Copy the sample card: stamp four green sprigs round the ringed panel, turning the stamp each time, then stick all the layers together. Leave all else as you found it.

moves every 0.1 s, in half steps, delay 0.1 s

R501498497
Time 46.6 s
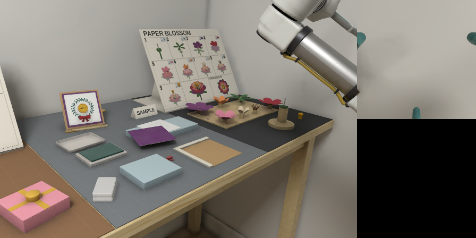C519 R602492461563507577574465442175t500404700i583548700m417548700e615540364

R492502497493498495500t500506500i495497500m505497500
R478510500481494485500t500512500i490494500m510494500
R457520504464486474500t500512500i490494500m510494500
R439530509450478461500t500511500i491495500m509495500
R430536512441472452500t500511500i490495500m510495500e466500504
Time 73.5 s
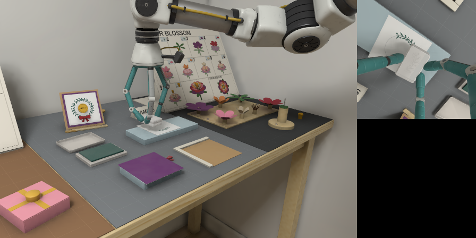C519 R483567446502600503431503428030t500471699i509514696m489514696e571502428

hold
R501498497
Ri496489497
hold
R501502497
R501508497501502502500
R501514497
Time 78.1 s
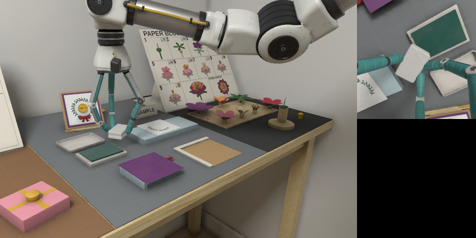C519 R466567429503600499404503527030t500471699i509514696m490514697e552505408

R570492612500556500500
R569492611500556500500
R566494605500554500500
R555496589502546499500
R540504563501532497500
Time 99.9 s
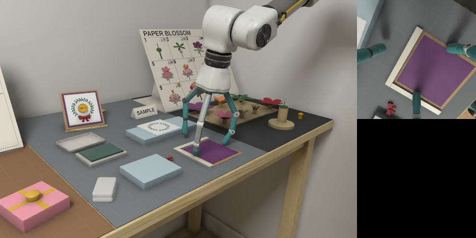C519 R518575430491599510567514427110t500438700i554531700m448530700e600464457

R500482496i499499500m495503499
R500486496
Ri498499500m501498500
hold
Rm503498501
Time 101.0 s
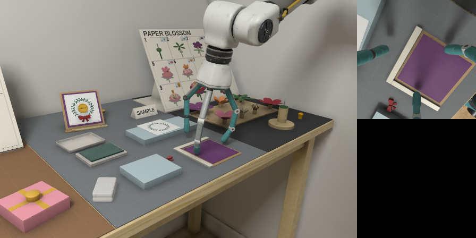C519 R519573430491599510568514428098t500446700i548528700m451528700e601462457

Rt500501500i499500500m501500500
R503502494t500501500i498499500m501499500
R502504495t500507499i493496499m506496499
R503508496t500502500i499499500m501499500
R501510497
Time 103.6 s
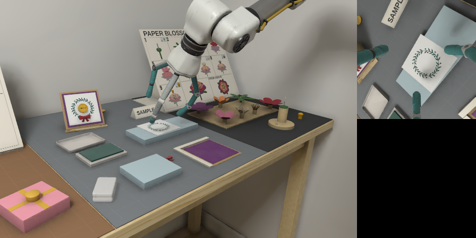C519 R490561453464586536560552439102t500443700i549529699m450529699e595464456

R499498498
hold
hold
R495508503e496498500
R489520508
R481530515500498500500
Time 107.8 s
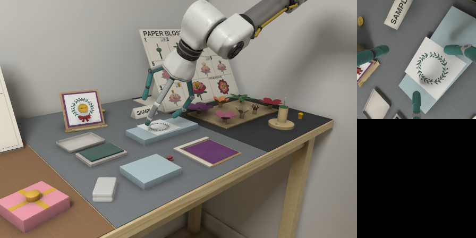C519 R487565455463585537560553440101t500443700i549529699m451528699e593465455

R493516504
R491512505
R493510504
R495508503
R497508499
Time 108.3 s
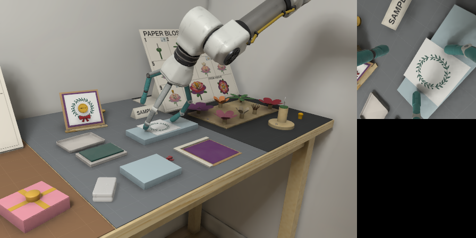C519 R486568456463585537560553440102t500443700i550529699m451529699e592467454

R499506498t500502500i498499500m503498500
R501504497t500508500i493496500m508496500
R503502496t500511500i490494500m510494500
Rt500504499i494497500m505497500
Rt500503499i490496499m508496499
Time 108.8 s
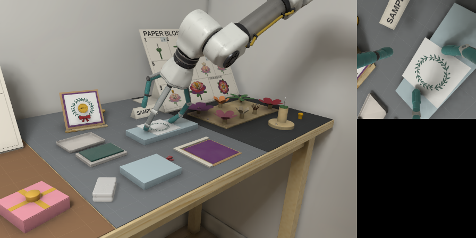C519 R486569456463585537560553440089t500452700i546525699m455525699e591468454

hold
Rm509496500
Rt500501500m509497500
Ri491497500
hold
R499496498
R499494498
R499492498
R501482497
R503470494
R510464488
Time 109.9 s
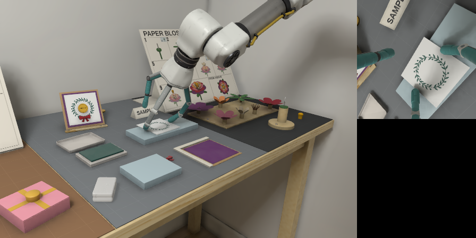C519 R486569456462585537560553440087t500453699i546523700m455523700e592468454

R512462485
R510472488
hold
hold
hold
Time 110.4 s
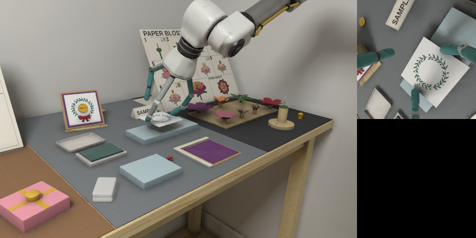C519 R487563455462585537560553440087t500453699i546523700m455523700e594465455

hold
hold
R510498488500502500500
R522500477
R543504462
R561508448500502500500e533506503
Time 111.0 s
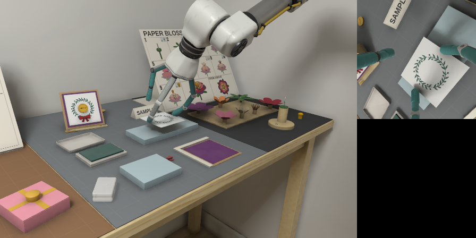C519 R489563453463585537560553439087t500453699i546523700m455523700e594465455

R575510436499504498500e538510503
R584510427
R584512427499504498500
R579510432499504498500
R562506445499504498500
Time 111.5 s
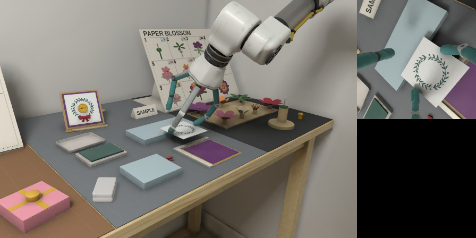C519 R505565440464585538559552438087t500453699i546523700m455523700e602468456

R546506458
R526502475
hold
hold
hold
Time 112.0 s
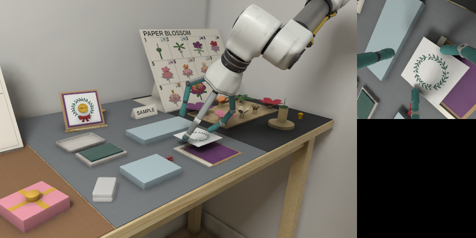C519 R513567434465586538558551437087t500453699i546523700m455523700e606471455

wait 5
R513500486
R526502477
R542506464503500501500
R547510460
R539520466
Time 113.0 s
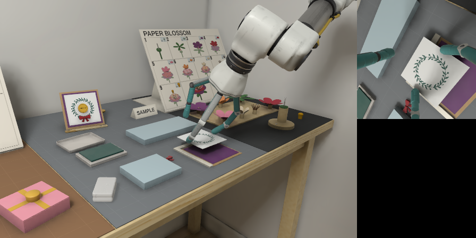C519 R516567431465586538558551437087t500453699i546523700m455523700e608472455

R525528478
R511528490e504512495
R503524496499500498500e499504498
R496516502490500489500e494484505
R492510506478500480500e488464511
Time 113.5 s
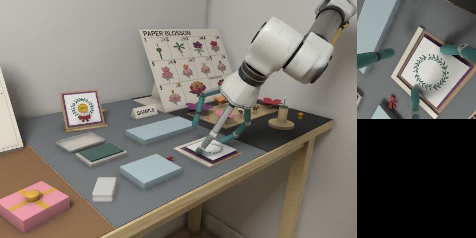C519 R521572427465585539558552437087t500453699i546523700m455523700e609476454

R488504511470500473500
R487506514465500468500
R487506514465500467500
R486508512465502468500
R489506508475502479500t500498500i494500500m506501500
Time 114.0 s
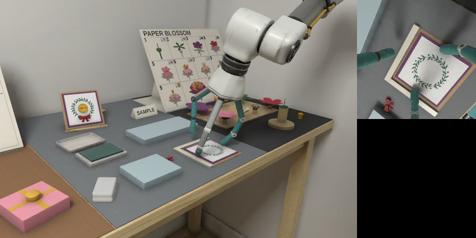C519 R520574428481596521565528430086t500453699i546523699m455522699e604467456

R491504505t500494500i499503500m501503500
R496502502495500496500t500491500i502505500m497505500
Ri502505500m496505500
Ri503504500m495504500
R500500496t500499501i503504501m495504501
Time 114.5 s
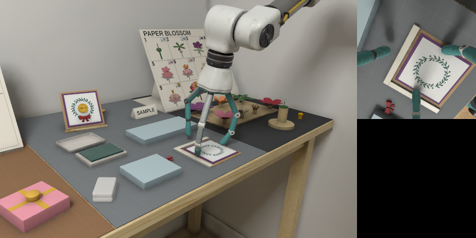C519 R519575429491599510567514427095t500445699i547526699m454526699e600464457

R502494495i503504501
R502488495m496503501
R501484497
R499482498i500499500m501499500
R499486498i499498499m502498499
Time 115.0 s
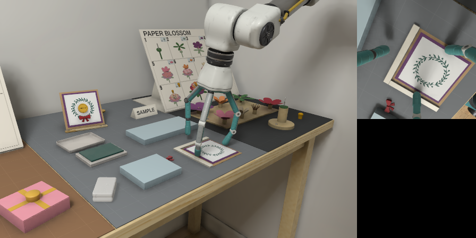C519 R519574429491599510567514427103t500444700i550530700m449530700e601463457

hold
hold
hold
R503498496t500502499i497498500m503498500
R503500496t500508499i492496500m508496500
R504502495t500504500i497498501m503498501
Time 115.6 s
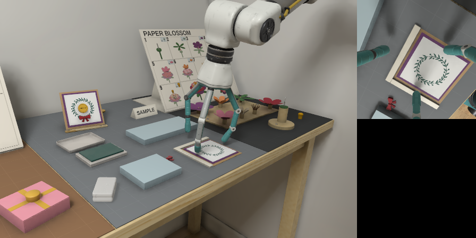C519 R519573429491599510567514427099t500445700i548528699m452528699e601462457

R504502495t500505500i493496500m507496500
R504502495i498499500m502499500
R503502494t500505500i496498500m504498500
R502506495t500502500
R501510497t500506499i492495499m508495499
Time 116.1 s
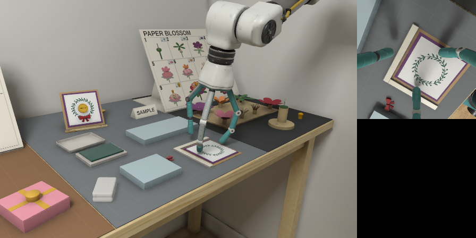C519 R520573428491599510567514427082t500452699i541524699m459524699e601463457

R501512497t500502500i498499500m502499500
R501512497t500504500i495497500m505497500
Rt500499501i503502501m497501501
Rm497502501
hold
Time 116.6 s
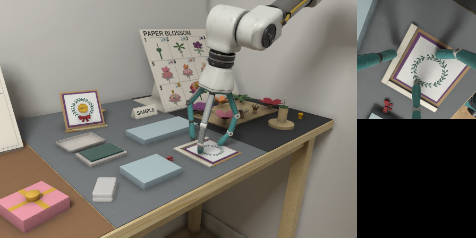C519 R520575428491599510567514427071t500457699i536520699m464520699e601464457

Ri503503501m496503501
Ri504503501m495503501
hold
R501502497i505503501m494503501
R501494497m493503501
R500484496
R497472495502498499500i504503500m495503500
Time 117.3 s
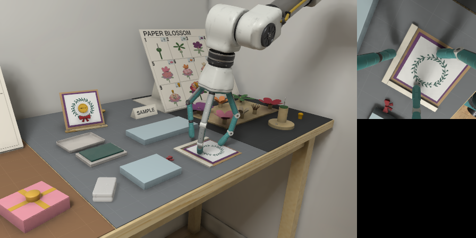C519 R520575428491599510567514427078t500456700i539523700m460523700e601464457

R486466490502494499500t500506500i494497500m507497500
R468470483502488495500t500511500i490494500m510495500
R449478472503482492500t500512500i490494500m510494500
R434488464502478490500t500505500i490494500m510494500
R428494461502474487500t500505500i495497500m505497500e404486480
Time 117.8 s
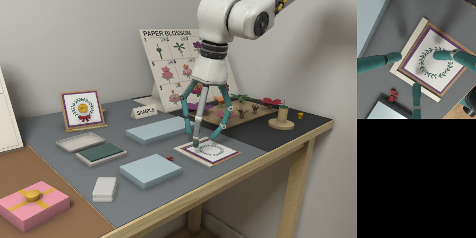C519 R515570426493599510572512432059t500467700i532518700m468519700e596461457

R426496462501474488500t500504500i495497500m505497500
R430498465501476488500t500503499i497498499m503498499
R439498469502478490500t500507498i491494497m510494497
R450496474501482493500t500502499i498499499m502499499
R465496480500488496500t500505500i494497499m505497499
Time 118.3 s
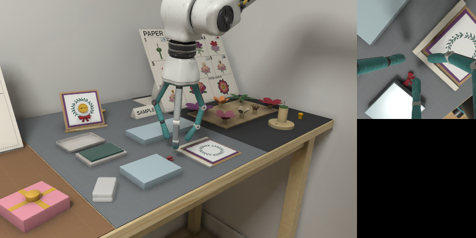C519 R501570419499599510584507446038t500474698i522512698m478513698e577459451

R479498486501492497500t500497501i503502501m497502501
Rm498501501
R495498496i504502501
hold
hold
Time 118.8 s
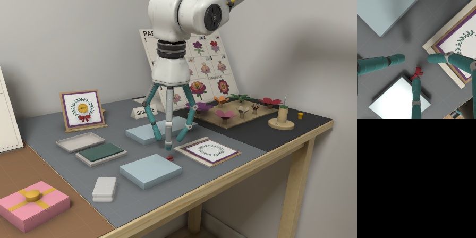C519 R497570417500599511586505450043t500472699i524514699m476514699e571459449

hold
R501508497500498500500
R501518497
R501524497
R499522498500498500500
R499518498
R501514497
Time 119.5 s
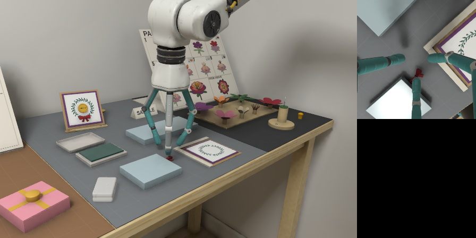C519 R497573417500599511587505451043t500472699i524514699m476514699e570461448

R501508497
hold
hold
R497502506m498501501
R492502515500500500500
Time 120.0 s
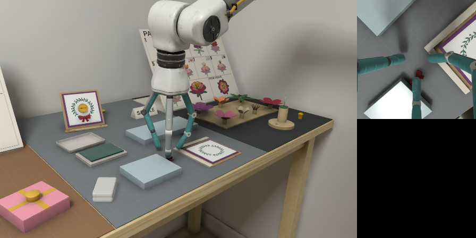C519 R497575417500599510587505451043t500472699i524514699m477514699e570462448

R488502524
R484502531
R485502532
R483498529
R485496528m501499500
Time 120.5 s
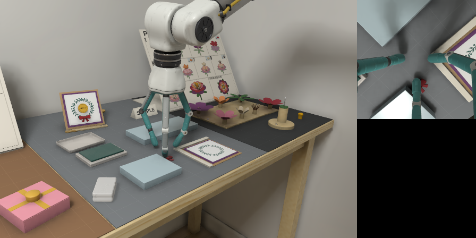C519 R495575422500600510587505451044t500472699i524514699m475515700e570462448

R486496525
hold
R495498507
hold
hold
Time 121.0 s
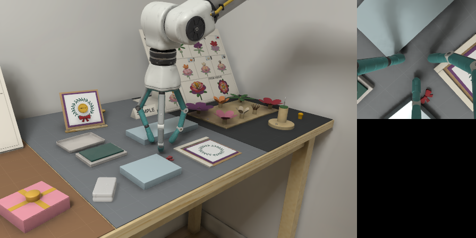C519 R492575426500599510587505451043t500472699i524514699m476514700e570462448

hold
R498484492498500501500
R495472487494500501500
R487466475487500500500
R483474468481500499500
R483484473484500499500e492494497
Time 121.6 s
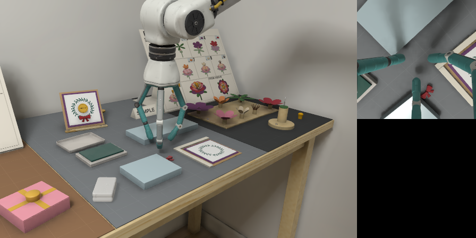C519 R492572425500600507587504451043t500472699i524514699m476514700e570461448

hold
R495494491
R500496496
hold
hold
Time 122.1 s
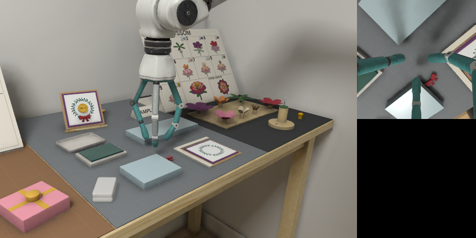C519 R489570421500600500587500451043t500472699i524514699m476514700e569460448

R510500486500492500500t500504500i496498500m505497500
R522502473500482500500
R535506459500472500500t500504500i496498500
R540508452500466500500t500500501i499500500
R540514452500466500500t500504499i494497498m507496498
R534520457500470500500t500502500i499499500m501500500
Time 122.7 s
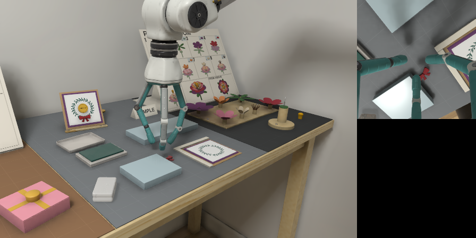C519 R494571416500600500593500462034t500476699i520512699m480511700e571460449

R522524473t500503499i497498499m503498499
R512526485t500504499i496497499m505497499
R503520494t500503501i498499501m503498501
R501514497t500503501i499499501m502499501
Rt500502501i499499502m502499501
